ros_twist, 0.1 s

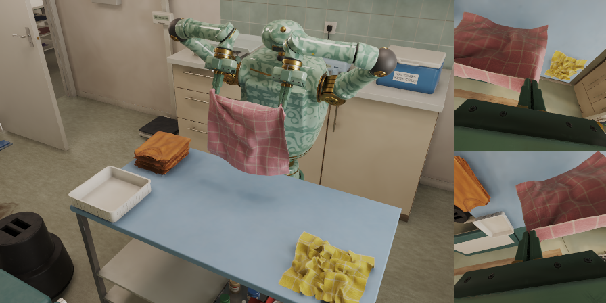R 429 -120 414, 45 1 -89, 0 100 1, 2. L 427 149 414, 45 -1 -89, -1 100 -1, 2. Base. Camera 1614 611 1001, -74 -43 -52, -49 87 -2

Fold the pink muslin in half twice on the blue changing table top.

right_twist: {linear: {x: -0.191, y: -0.001, z: -0.018}, angular: {x: 0.00, y: -0.08, z: 0.00}}
right_gripper: {position: 0.003}
left_twist: {linear: {x: -0.187, y: 0.017, z: -0.013}, angular: {x: 0.00, y: -0.08, z: 0.00}}
left_gripper: {position: 0.003}
cmd_vel: {linear: {x: 0.013, y: -0.001}, angular: {z: 0.00}}
